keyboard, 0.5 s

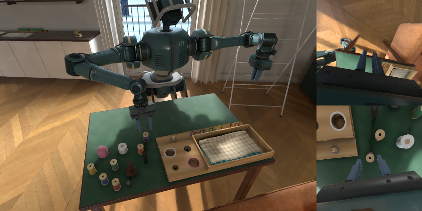R -78 588 595, 8 97 -23, -94 0 -34, 42. L 515 482 856, 1 100 -1, 23 -1 -97, 16. Base. Camera 666, -2 61 80, 100 3 0

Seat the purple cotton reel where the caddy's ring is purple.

R> f8 L> w1
